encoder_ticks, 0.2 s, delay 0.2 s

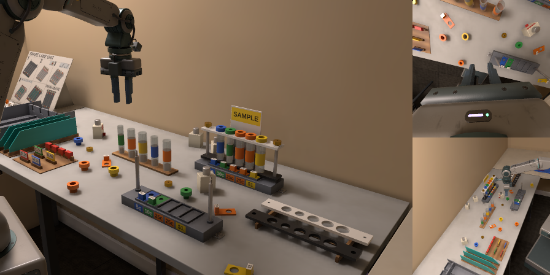R joints -12 19 15 89 -5 72 -6, 523 199 286, 0 0 -100, 55 -83 0, 29. Torso joints 541. Base. Camera -10 -868 582, 59 74 -33, 78 -62 2
1911,2268,2214,3058,1993,2872,1976,29,541,0,0,2048

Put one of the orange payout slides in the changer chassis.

1892,2342,2293,2975,1946,2894,1684,29,541,0,0,2048
